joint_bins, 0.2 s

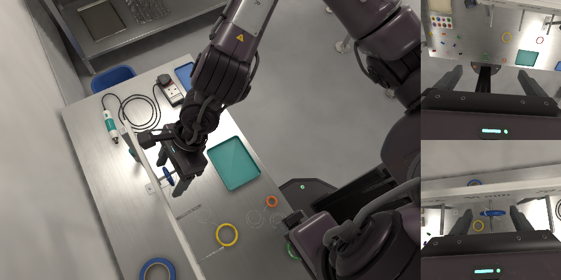R joints -33 119 30 114 -50 2 139, 544 -313 1194, 48 8 -88, -2 -99 -10, 74. L joints 143 -1 -111 79 -84 55 162, 442 -40 1370, 0 0 -100, 0 -100 0, 110. Torso joints 889. Camera 554 -114 1799, -20 -35 -92, -86 51 -1

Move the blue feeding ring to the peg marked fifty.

132 126 127 131 125 128 128 170 128 128 128 128 128 128 128 255 128
